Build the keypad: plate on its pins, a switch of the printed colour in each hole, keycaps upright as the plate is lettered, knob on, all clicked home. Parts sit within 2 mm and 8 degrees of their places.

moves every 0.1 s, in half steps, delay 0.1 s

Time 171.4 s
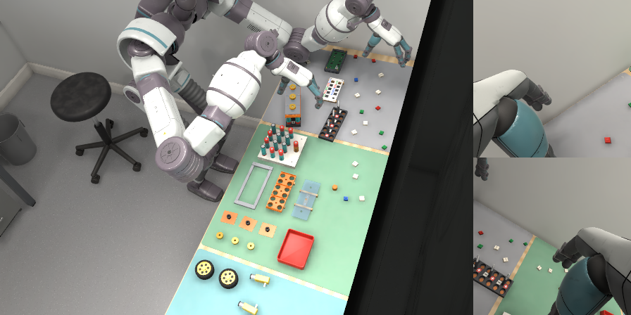C555 R509821530499600500590501457119t521486652i530630654m506630655e414798454 L590838582499600500410499543119t521513652i530370654m506370654e514869644

hold
R500494500 L500494500
R500482500e503496504 L500482500e500482502
R500466500e501484506 L500464500e498464502
R498452500500500498500e499468506 L500448500500500498500e499450504
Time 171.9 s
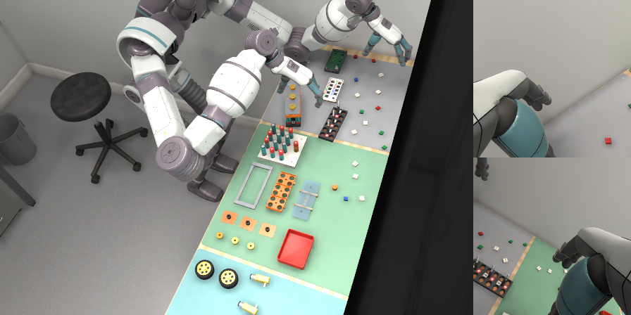C555 R509819530499600500591500457119t521486652i530630654m506630655e414797455 L590835582499600500410499543119t521513652i530370654m506370654e514867644

R498442500e499460506 L498440500e500444502
R498440500e501456506 L500438500e502442502
R500446500e499456506 L500444500e498446502
R500456500e495458507 L500454500e495452505
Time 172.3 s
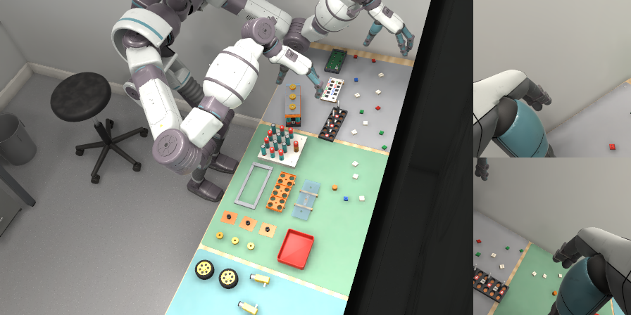C555 R509806530500600500590500457119t521486652i530630654m506630655e414789456 L590822582500600500410500543119t521513652i530370654m506370654e514856644

R500456500e493456506 L500456500e493452506
R500456500500500498500e493454506 L500456502500500498500e491452506
R500456502e491454508 L500456502e491450506
R500458502e491454508 L500458500e489450506
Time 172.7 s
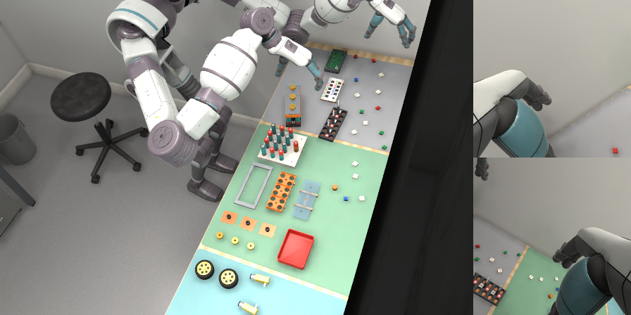C555 R509797530501600500591499457119t521486652i530630654m506630655e413780457 L590813582501600499410501543119t521513652i530370654m506370654e513845645

R500460500e489456508 L500460500e487448507
R500466498e486456509 L500468500500500502500e483450508
R500476498500500502500e484460509 L500478500e480454510
R500494498e486474509 L500498500500500502500e478470513
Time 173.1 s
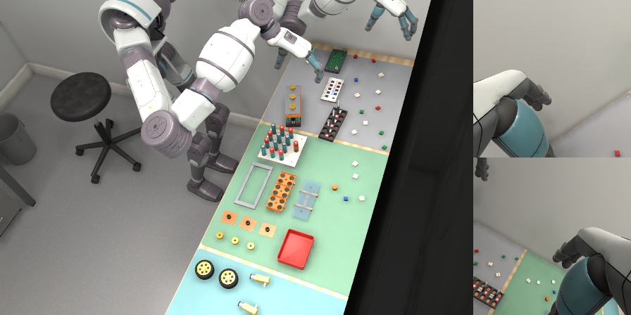C555 R509789530501600500590499457119t521486652i530630654m506630655e411771459 L590805582500600499410500543119t521513652i530370654m506370654e511834646

R502506500500500502500e495496505 L500512500500500502500
R502508500
hold
hold
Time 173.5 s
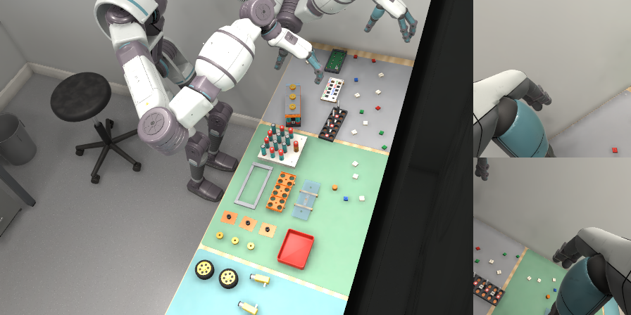C555 R509790530499600500591501458119t521486652i530630654m506630655e409769460 L590807582499600500410499543119t521513652i530370654m506370654e507832648

hold
R498498500
L500498500 B500498500
B501495499
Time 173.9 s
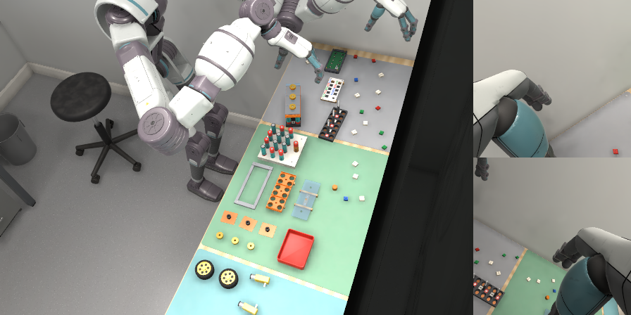C555 R509790530499600500591500457119t521486652i530630654m506630655e409769460 L590806582499600500410499543119t521513652i530370654m506370654e508831648

B501491499
B501488498
B502485498
B502482497
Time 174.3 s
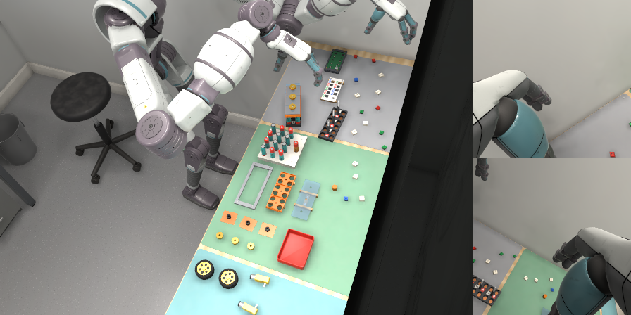C555 R507790526499600500590500457119t521486652i530630654m506630655e408769457 L589806577499600500410499544119t521513652i530370654m506370654e507831644

L500498500 B502479497
B503477497
B503475497
B503472496
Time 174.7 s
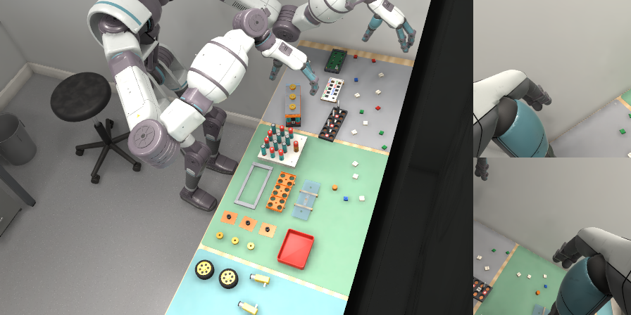C555 R504789516499600500590500456119t521486652i530630654m506630655e403768449 L585806567499600500410500544119t521513652i530370654m506370654e504831635

B504469496
B504467495
B504466495
B504464495
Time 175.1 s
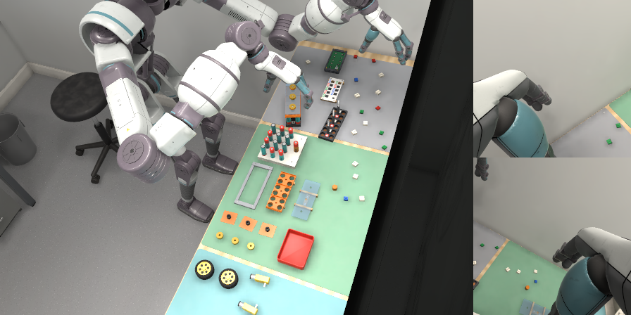C555 R498789503499600500589500455119t521486652i530630654m506630655e397768436 L580806552499600500411500546119t521513652i530370654m506370654e500831622

B505463495
B505461495
B504460494
B504459494
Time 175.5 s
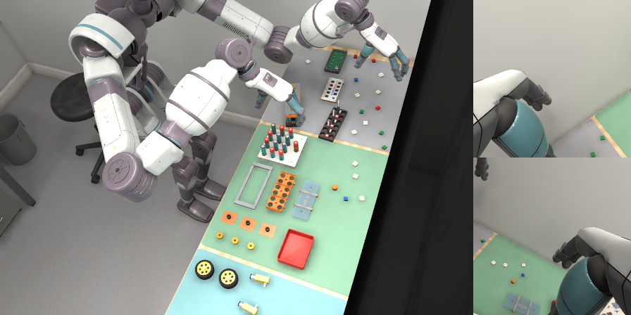C555 R491789486499600500589500454119t521486652i530630654m506630655e390768422 L574806535499600500412500547119t521513652i530370654m506370654e495831606

B505459494
B505458494
B505458494
B505458494
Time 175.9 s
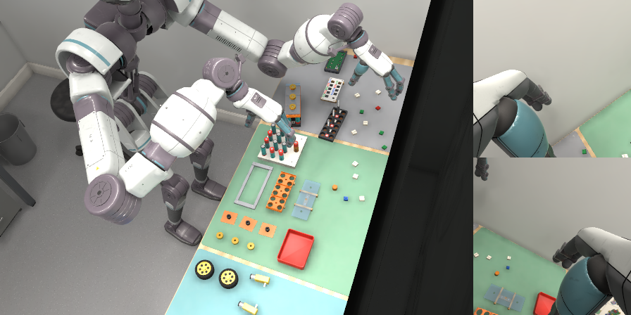C555 R484789470500600500588500453119t521486652i530630654m506630655e380768405 L568806517499600500412500548119t521513652i530370654m506370654e489831588

B505459495
B505459495
B504460494
B504461494
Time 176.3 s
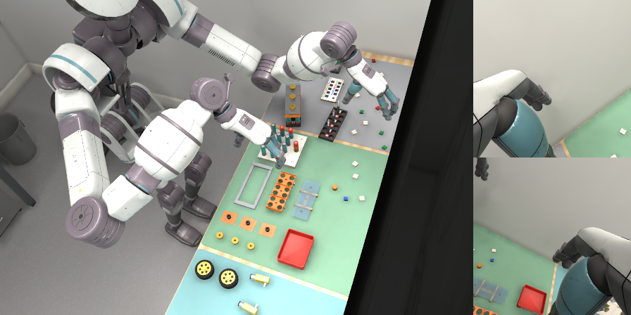C555 R475789450499600500587500451119t521486652i530630654m506630655e371768389 L559806495499600500413499550119t521513652i530370654m506370654e483831570

B504462495
B505464495
B504465495
B504467495
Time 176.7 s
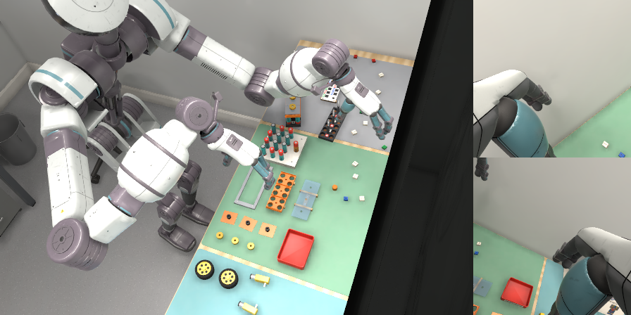C555 R468789435500600500586500450119t521486652i530630654m506630655e362768374 L553806480499600500414500551119t521513652i530370654m506370654e477831553

B503469496
B503472496
B503474496
B503477497
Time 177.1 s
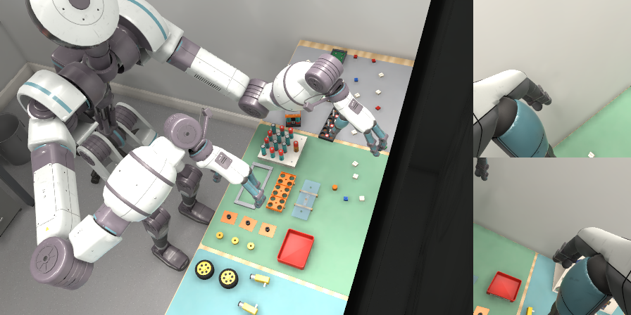C555 R460789420500600500586500449119t521486652i530630654m506630655e355768362 L546806464499600500415500552119t521513652i530370654m506370654e472831539

B503479497
B502482497
B502484498
B501488499
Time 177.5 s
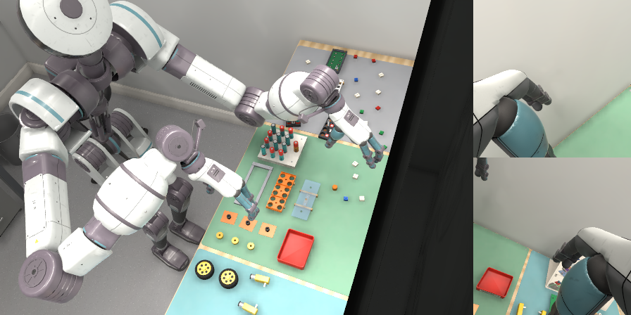C555 R456790413499600500585500448119t521486652i530630654m506630655e349768354 L543806455499600500415499553119t521513652i530370654m506370654e468831530

B501491499
B501494499
hold
hold
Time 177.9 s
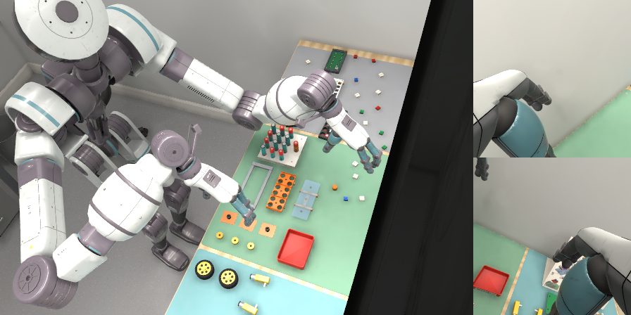C555 R454789408500600500585500448119t521486652i530630654m506630655e347768350 L540806451499600500415500553119t521513652i530370654m506370654e466831526

hold
hold
hold
hold
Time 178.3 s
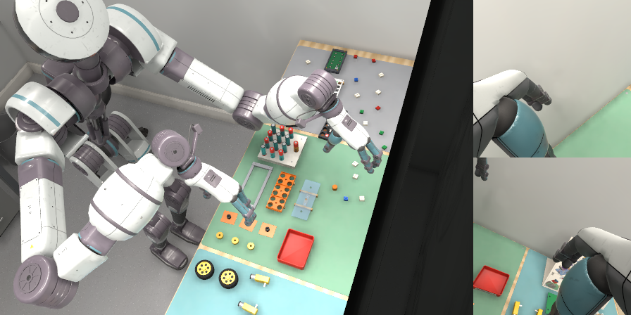C555 R454789409499600500585500448119t521486652i530630654m506630655e347768350 L541806451499600500415500553119t521513652i530370654m506370654e466831526

hold
hold
hold
Le506498509
Le519488535
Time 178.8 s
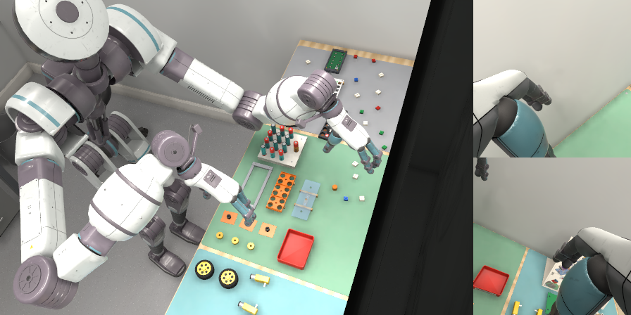C555 R454789408499600500585500448119t521486652i530630654m506630655e347768350 L541806451499600500415500553119t521513652i530370654m506370654e466831526

Le533476561
Le539468572
Le539464574
L500502500e539460572
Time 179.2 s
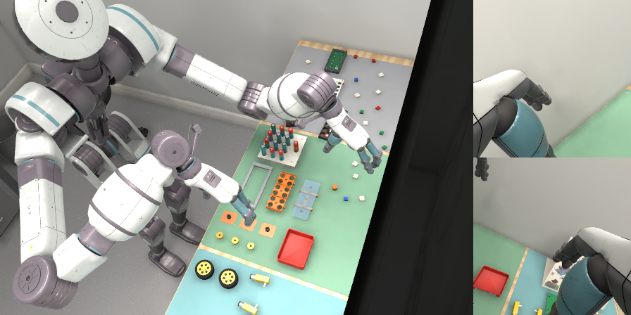C555 R454789408500600500585500448119t521486652i530630654m506630655e347768350 L540806451500600500415500553119t521513652i530370654m506370654e472827536

Le537454570
Le534450567
Le531446563
L498500502e529444561
